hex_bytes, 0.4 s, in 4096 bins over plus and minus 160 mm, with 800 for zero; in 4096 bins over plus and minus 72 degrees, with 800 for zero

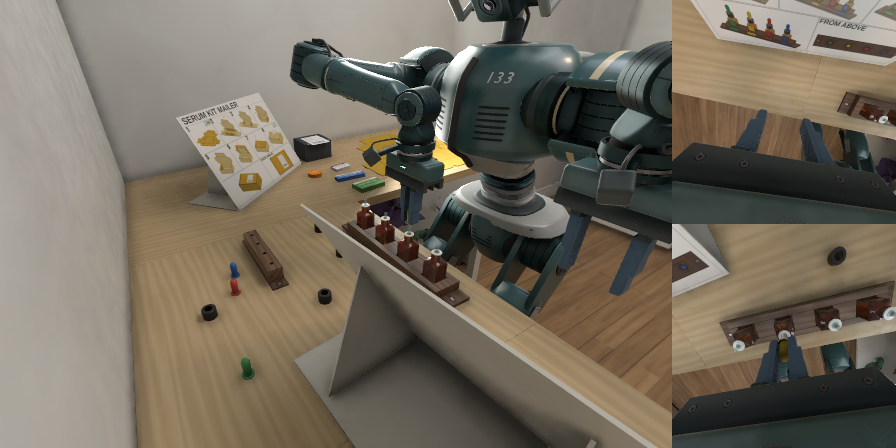R 133 327 600, 0 100 -1, -49 0 87, 12. L 294 260 326, -1 100 -1, -49 0 87, 47. Base. Camera 454, -2 49 87, 100 4 0

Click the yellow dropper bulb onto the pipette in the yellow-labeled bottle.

8028028A8800800800FEE80080080080080080091A800800800
